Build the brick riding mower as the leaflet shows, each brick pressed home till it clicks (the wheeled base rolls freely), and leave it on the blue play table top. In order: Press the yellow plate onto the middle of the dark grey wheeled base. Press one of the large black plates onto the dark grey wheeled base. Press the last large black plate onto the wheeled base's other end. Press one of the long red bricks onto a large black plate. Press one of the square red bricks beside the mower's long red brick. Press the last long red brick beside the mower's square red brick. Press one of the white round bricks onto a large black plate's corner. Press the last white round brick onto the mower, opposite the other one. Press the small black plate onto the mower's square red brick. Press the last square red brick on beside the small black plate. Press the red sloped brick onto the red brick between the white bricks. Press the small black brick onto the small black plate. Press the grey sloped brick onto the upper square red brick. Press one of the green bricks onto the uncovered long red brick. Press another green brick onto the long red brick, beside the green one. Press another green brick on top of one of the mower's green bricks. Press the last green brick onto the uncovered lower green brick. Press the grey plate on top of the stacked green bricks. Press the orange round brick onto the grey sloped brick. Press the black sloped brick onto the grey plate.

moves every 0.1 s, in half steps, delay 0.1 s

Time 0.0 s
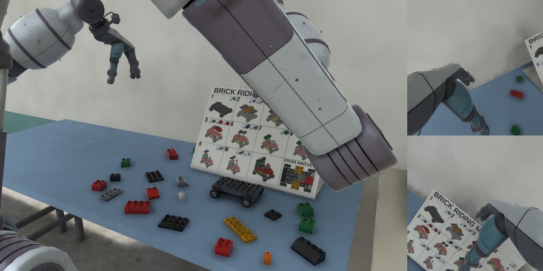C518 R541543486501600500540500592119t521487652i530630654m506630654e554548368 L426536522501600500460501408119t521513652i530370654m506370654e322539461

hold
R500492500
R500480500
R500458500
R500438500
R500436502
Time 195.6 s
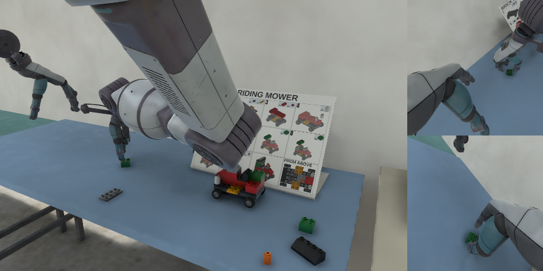C518 R424602501500600500488500599027t521525653i522591655m508554593e502547387 L370561505500600500435500424119t521514652i530370654m506370654e275523403

R500530502e495504497
R500514500
hold
hold
Rt500502500i500497500
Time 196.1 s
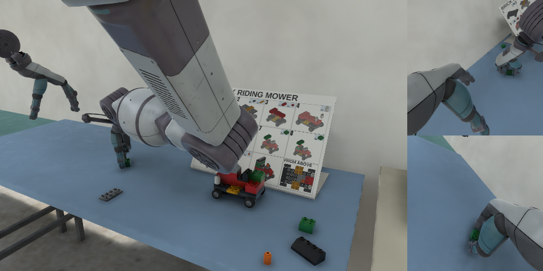C518 R424607501500600500489500599027t521525653i522591655m508554593e501548387 L370561505500600500435500424119t521514652i530370654m506370654e275523403

Rt500505500i501493500
Rt500508500i501490500
Rt500510500i501489500
Rt500510500i501493500
Rt500501500i500496499
Rt501507497i502488496m500500497
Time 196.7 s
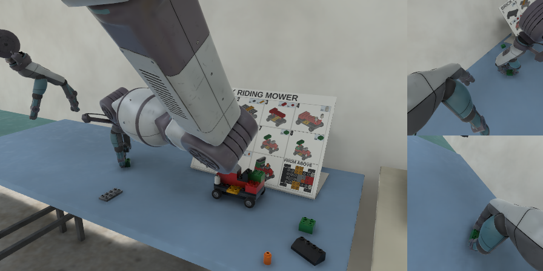C518 R424606501500600500489500599014t521533654i523582656m508554593e501548387 L370561505500600500435500424119t521514652i530370654m506370654e275523403

Rt502515495i503481494m500499496
Rt502519495i503481494
Rt502520495i503481494m500500496
Rm500500496
Rm500500496
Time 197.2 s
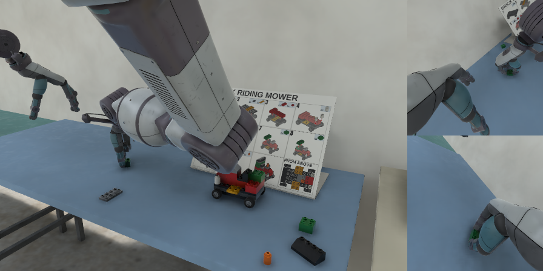C518 R424607501500600500489500599013t521533653i523579654m508554588e501548387 L370561505500600500435500424119t521514652i530370654m506370654e275523403

Rm500500496
R500496500
R500484500m500500496
R502468498
R514440491500496500500t503520495m500501497
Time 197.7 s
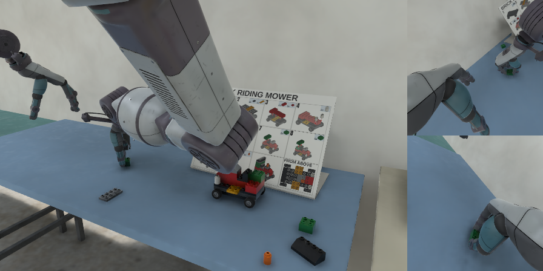C518 R424604501500600500489500599013t521533653i523579654m509554582e502547387 L370561505500600500435500424119t521514652i530370654m506370654e275523403

R531422478500490500500e556474496
R562428459500484500500e589468479
R589446442498478500500m500501499
R603464433498474502500
R606474429498474502500
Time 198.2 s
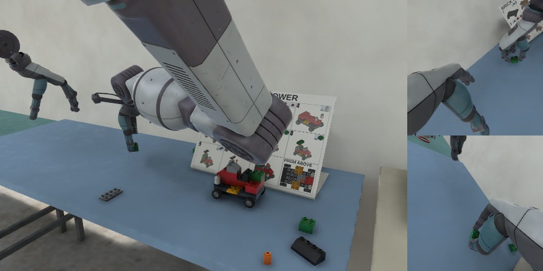C518 R439587491501600501475499597014t521533653i523579655m509555579e525540378 L370561505500600500435500424119t521514652i530370654m506370654e275523403

R606482427498474502500e607458423
R608482428498474502500e604450420
R608482428498474502500e596446419
R608484428498474502500
R608482428498474502500
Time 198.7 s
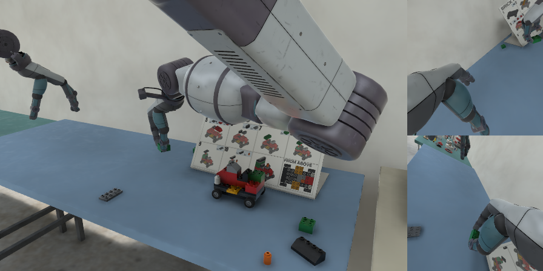C518 R467582471501600501453499588014t521533653i523579655m509556579e552528356 L370561505500600500435500424119t521514652i530370654m506370654e275523403

R608482428496476501500
R608482428496476501500
R608482428498474502500
R608482428498474502500
R610482428498474500500e540444419
